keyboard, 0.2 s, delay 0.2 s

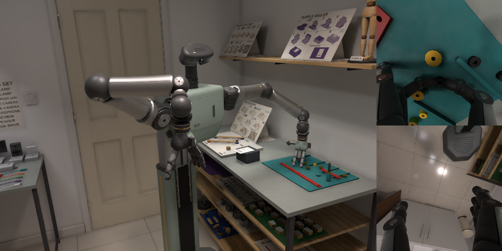R -39 449 1019, -1 100 0, 75 1 66, 126, tips 0 -75 145, 23 74 147, 0 74 147, -23 74 147. L 686 791 1817, -2 100 -3, 55 4 83, 11, tips 0 16 128, 23 -95 135, 0 -13 130, -23 -94 136. Base. Camera 800, -1 27 96, 100 5 0

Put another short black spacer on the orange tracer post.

L> r25 w1 x11 index 0 5 3 ring 0 4 2
